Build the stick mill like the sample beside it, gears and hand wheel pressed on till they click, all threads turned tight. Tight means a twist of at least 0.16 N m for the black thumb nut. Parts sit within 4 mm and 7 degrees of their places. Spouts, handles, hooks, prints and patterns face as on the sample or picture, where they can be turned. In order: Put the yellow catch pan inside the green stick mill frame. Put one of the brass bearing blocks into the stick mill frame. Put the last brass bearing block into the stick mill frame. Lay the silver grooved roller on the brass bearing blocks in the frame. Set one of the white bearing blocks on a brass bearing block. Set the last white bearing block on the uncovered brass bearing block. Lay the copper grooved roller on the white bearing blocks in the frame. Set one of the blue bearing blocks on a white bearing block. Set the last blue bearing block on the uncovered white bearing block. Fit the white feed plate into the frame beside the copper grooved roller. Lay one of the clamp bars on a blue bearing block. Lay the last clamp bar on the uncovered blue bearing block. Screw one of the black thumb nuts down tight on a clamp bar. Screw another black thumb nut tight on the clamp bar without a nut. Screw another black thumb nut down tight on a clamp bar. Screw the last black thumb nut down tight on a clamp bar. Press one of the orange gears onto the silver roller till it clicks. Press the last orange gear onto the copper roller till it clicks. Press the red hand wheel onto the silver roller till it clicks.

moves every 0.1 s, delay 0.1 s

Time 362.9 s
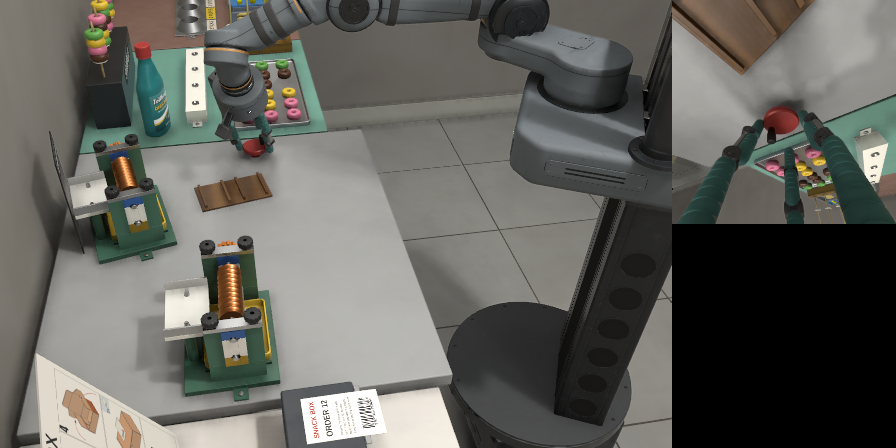C540 R460697562507590544408522468060e510609535

R500500500500500500490
hold
hold
hold
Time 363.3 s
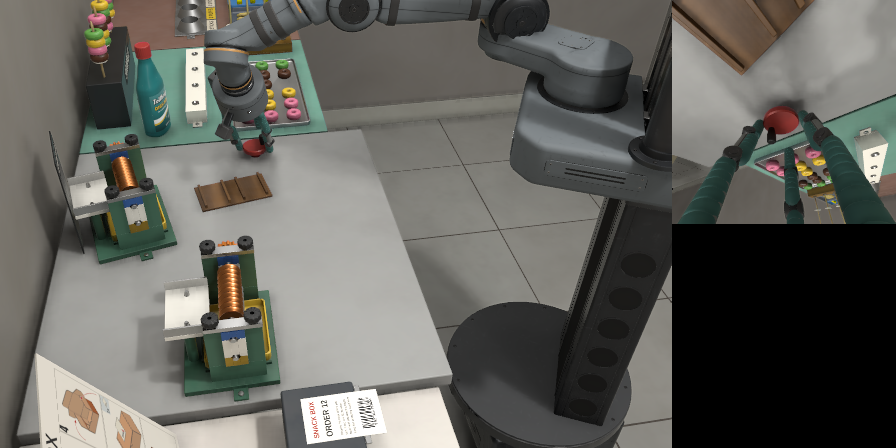C540 R460697562507590544408522468060e510610535

hold
hold
R500495499
R500490498499500501500
R499486491496497503500
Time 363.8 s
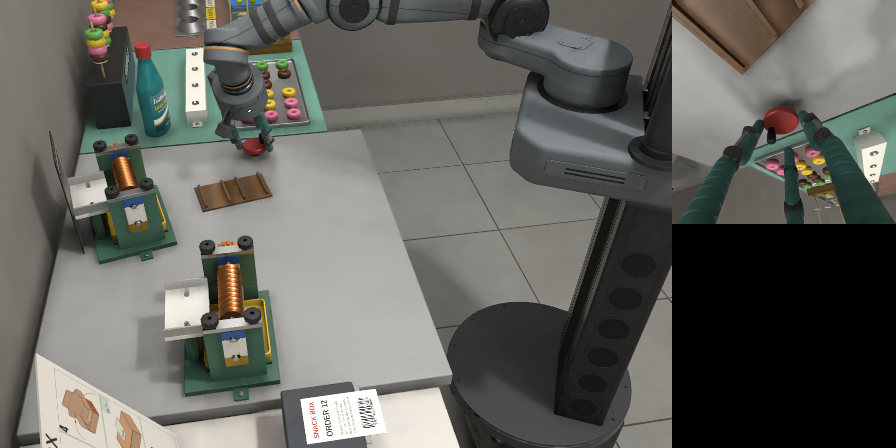C540 R460696562507590544408522468060e510609535

R498484482493493506500
R497485468487487510500
R497489454480482514500e542476515
R497494445476479517500
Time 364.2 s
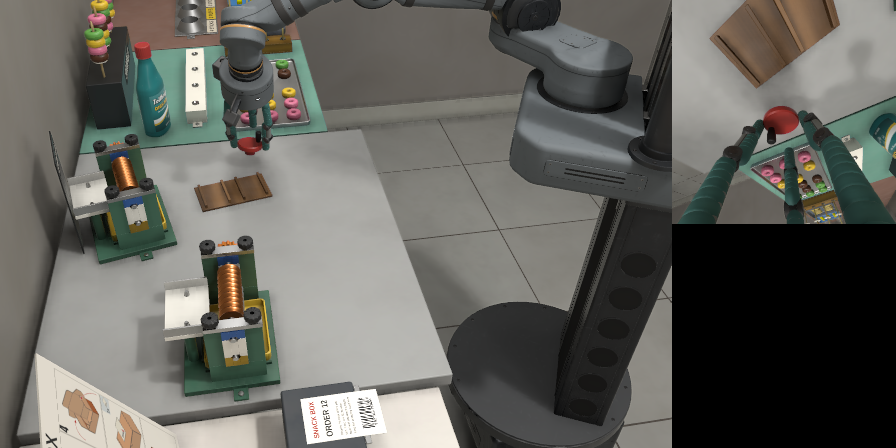C540 R459690551490595530412506453060e519600537

R496498439474477519500
R495499437473476519500
R495498440474477519500
R495498442474477519500
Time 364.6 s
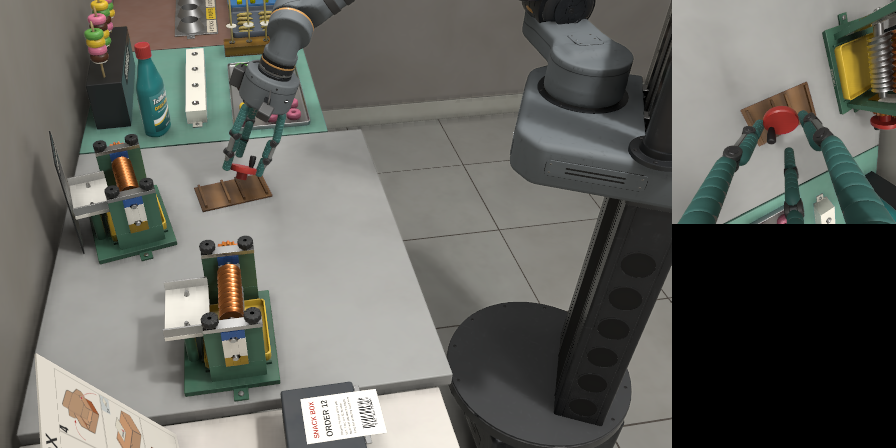C540 R457689528463593493432468434060e537595543

R495497442474477519500
R495496440473476520500
R496496439472475521500
R497497443473476521500e496592510
